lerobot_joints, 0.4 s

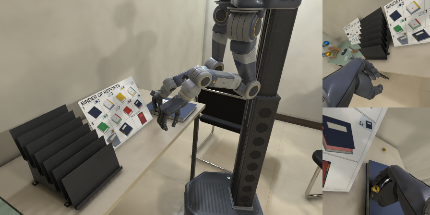R joints 34 10 -63 67 -31 -68 91, 453 -197 43, 0 -1 -100, 64 -77 1, 15, tips 14 32 123, 21 61 125, 4 63 125, -13 58 122, -28 59 109. L joints 55 -20 -21 126 6 -72 -22, 344 302 240, 0 0 -100, -97 -26 0, 20, tips 15 -29 124, 21 -64 126, 4 -64 125, -12 -65 122, -28 -67 109. Torso joints 760. Base. Camera 296 1095 739, 9 -88 -47, -100 -10 -1
{"right_j1.pos": 34.0, "right_j2.pos": 9.9, "right_j3.pos": -63.2, "right_j4.pos": 67.5, "right_j5.pos": -30.5, "right_j6.pos": -67.7, "right_j7.pos": 90.5, "right_grip.pos": 16, "right_thumb_x.pos": 13.6, "right_thumb_y.pos": 32.1, "right_thumb_z.pos": 123.4, "right_index_x.pos": 21.2, "right_index_y.pos": 60.9, "right_index_z.pos": 124.7, "right_middle_x.pos": 3.8, "right_middle_y.pos": 63.5, "right_middle_z.pos": 125.3, "right_ring_x.pos": -13.0, "right_ring_y.pos": 57.9, "right_ring_z.pos": 122.1, "right_little_x.pos": -27.8, "right_little_y.pos": 59.2, "right_little_z.pos": 109.0, "left_j1.pos": 54.6, "left_j2.pos": -20.3, "left_j3.pos": -21.1, "left_j4.pos": 125.5, "left_j5.pos": 6.0, "left_j6.pos": -71.8, "left_j7.pos": -21.9, "left_grip.pos": 21, "left_thumb_x.pos": 15.1, "left_thumb_y.pos": -29.4, "left_thumb_z.pos": 124.2, "left_index_x.pos": 21.0, "left_index_y.pos": -64.2, "left_index_z.pos": 125.5, "left_middle_x.pos": 4.1, "left_middle_y.pos": -64.5, "left_middle_z.pos": 125.3, "left_ring_x.pos": -12.5, "left_ring_y.pos": -65.0, "left_ring_z.pos": 121.7, "left_little_x.pos": -27.6, "left_little_y.pos": -67.2, "left_little_z.pos": 109.2, "t1.pos": 759.6, "forward.pos": 0.0, "left.pos": 0.0, "turn_left.pos": 0.0}

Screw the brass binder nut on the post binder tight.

{"right_j1.pos": 24.4, "right_j2.pos": 15.5, "right_j3.pos": -59.9, "right_j4.pos": 62.9, "right_j5.pos": -23.7, "right_j6.pos": -77.0, "right_j7.pos": 103.5, "right_grip.pos": 0, "right_thumb_x.pos": 18.0, "right_thumb_y.pos": 56.3, "right_thumb_z.pos": 114.4, "right_index_x.pos": 20.3, "right_index_y.pos": 47.4, "right_index_z.pos": 120.1, "right_middle_x.pos": 4.7, "right_middle_y.pos": 54.2, "right_middle_z.pos": 121.8, "right_ring_x.pos": -13.0, "right_ring_y.pos": 57.8, "right_ring_z.pos": 122.1, "right_little_x.pos": -27.8, "right_little_y.pos": 59.1, "right_little_z.pos": 109.0, "left_j1.pos": 54.6, "left_j2.pos": -20.3, "left_j3.pos": -21.2, "left_j4.pos": 125.5, "left_j5.pos": 6.0, "left_j6.pos": -71.8, "left_j7.pos": -21.9, "left_grip.pos": 20, "left_thumb_x.pos": 15.1, "left_thumb_y.pos": -29.8, "left_thumb_z.pos": 124.4, "left_index_x.pos": 21.0, "left_index_y.pos": -64.7, "left_index_z.pos": 125.5, "left_middle_x.pos": 4.1, "left_middle_y.pos": -64.0, "left_middle_z.pos": 125.5, "left_ring_x.pos": -12.5, "left_ring_y.pos": -64.9, "left_ring_z.pos": 121.7, "left_little_x.pos": -27.6, "left_little_y.pos": -67.1, "left_little_z.pos": 109.1, "t1.pos": 759.6, "forward.pos": 0.0, "left.pos": 0.0, "turn_left.pos": 0.0}
